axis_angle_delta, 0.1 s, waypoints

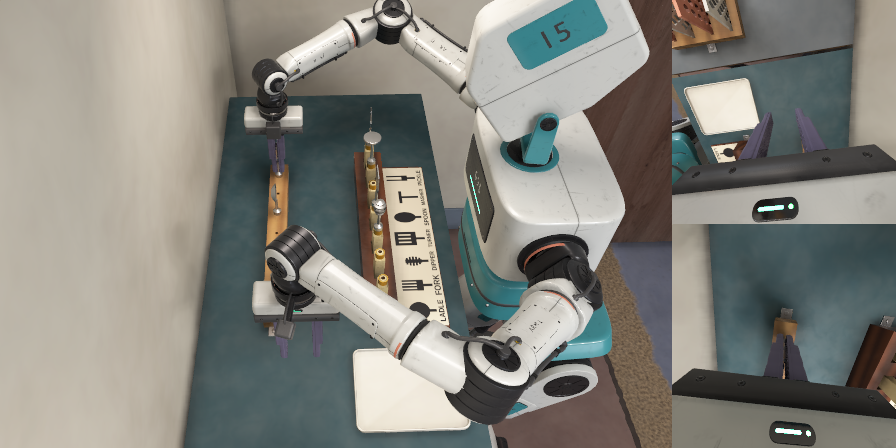R 542 -303 62, 0 0 -100, -100 1 0, 4. L 480 270 179, 0 0 -100, 100 0 0, 43. Base. Camera 438 804 1106, -2 -66 -75, -100 3 0

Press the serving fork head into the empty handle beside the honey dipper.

right position: 0.0 0.1 0.3; rotation: 0.40 -0.16 0.90 0.4; gripper: 0.0
left position: 0.0 0.0 0.0; rotation: 0.72 0.14 0.68 1.0
base: 0.0 0.0 0.0
